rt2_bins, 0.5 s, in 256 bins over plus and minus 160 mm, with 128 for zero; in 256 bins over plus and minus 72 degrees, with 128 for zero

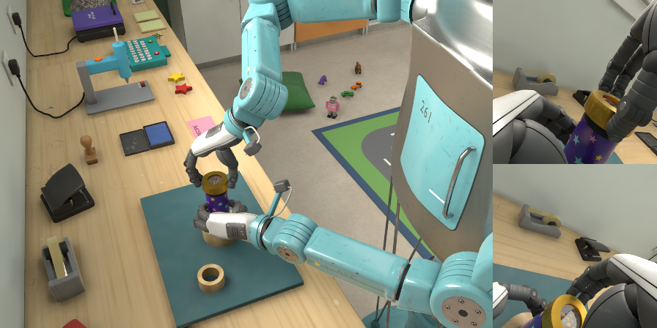R 492 -168 929, 0 1 -100, 90 -43 -1, 53, tips 16 12 124, 25 80 125, 6 81 126. L 492 -162 860, 8 -92 -38, -100 -9 0, 40, tips 15 -18 124, 21 -73 126, 5 -74 125. Base. Camera 523 552 1536, -11 -77 -62, -98 18 -6

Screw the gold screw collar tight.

0 127 128 128 128 128 221 101 127 128 128 127 129 128 128 129 128 128 128 128 128 128 128 188 128 128 128 128 128 128 128 128 128 128 128 128
